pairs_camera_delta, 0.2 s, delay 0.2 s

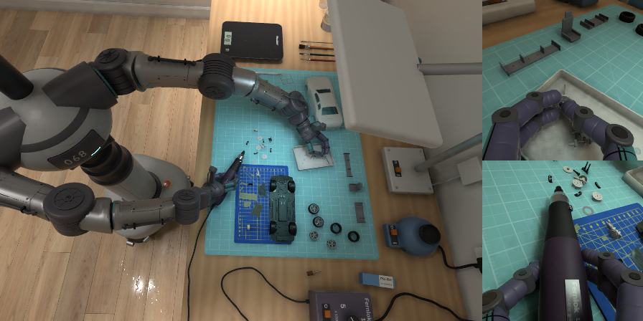R -34 46 710, 52 -34 78, 85 28 -44, 27, tips 0 -20 96, 8 19 97, -8 19 97. L 239 -22 745, 59 77 23, -72 63 -28, 0, tips 0 5 94, 8 -7 95, -8 -7 95. Camera 699, 4 -37 -93

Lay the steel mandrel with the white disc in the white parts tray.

R: position x=+0 y=+0 z=+0 grip=+5 thumb thumb_x=+0 thumb_y=-3 thumb_z=+0 index index_x=+0 index_y=+4 index_z=+0 middle middle_x=+0 middle_y=+4 middle_z=+0 | L: position x=+0 y=+0 z=+0 grip=+20 thumb thumb_x=+0 thumb_y=+11 thumb_z=+2 index index_x=+0 index_y=-8 index_z=+2 middle middle_x=+0 middle_y=-8 middle_z=+2
